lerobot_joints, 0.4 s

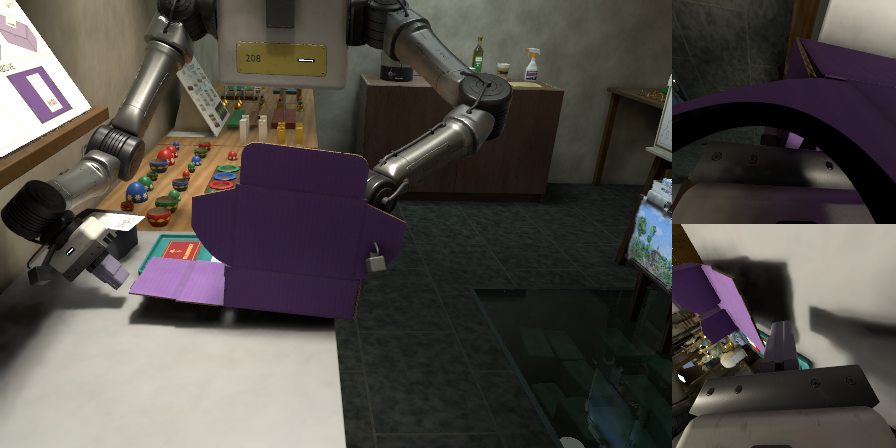R joints 34 17 -11 63 66 -94 2, 585 -218 871, -4 71 -71, 4 -71 -71, 0. L joints 66 34 -91 80 76 -68 50, 564 188 868, 0 -10 -99, 5 -99 10, 9. Torso joints 423. Base. Camera 1422 180 1340, -92 -3 -38, -5 100 4
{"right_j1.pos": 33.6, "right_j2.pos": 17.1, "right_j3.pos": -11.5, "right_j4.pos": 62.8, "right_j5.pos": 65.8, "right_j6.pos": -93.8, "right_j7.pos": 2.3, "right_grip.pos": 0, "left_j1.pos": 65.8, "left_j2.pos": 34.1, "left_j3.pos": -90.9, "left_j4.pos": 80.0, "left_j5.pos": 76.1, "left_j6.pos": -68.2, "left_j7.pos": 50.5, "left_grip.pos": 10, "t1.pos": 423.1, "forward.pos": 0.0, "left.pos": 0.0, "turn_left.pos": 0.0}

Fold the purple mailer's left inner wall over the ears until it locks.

{"right_j1.pos": 32.8, "right_j2.pos": 13.9, "right_j3.pos": -13.3, "right_j4.pos": 61.4, "right_j5.pos": 63.6, "right_j6.pos": -90.3, "right_j7.pos": 2.3, "right_grip.pos": 0, "left_j1.pos": 65.8, "left_j2.pos": 34.2, "left_j3.pos": -90.9, "left_j4.pos": 80.0, "left_j5.pos": 76.1, "left_j6.pos": -68.1, "left_j7.pos": 50.4, "left_grip.pos": 0, "t1.pos": 423.1, "forward.pos": 0.0, "left.pos": -0.1, "turn_left.pos": 0.0}
